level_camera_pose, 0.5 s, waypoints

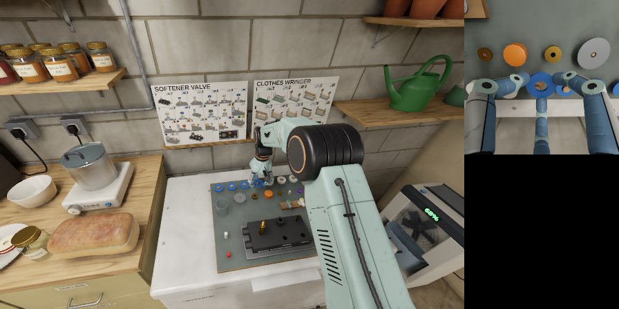R 120 625 569, -1 100 0, -93 -1 36, 38, tips 0 -27 146, 22 13 147, -24 14 146. Base. Camera 704, 0 63 78, 100 0 0
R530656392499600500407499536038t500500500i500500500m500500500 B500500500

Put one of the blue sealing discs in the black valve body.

R527637349499600500407499536023t500504499i495497498m505498498
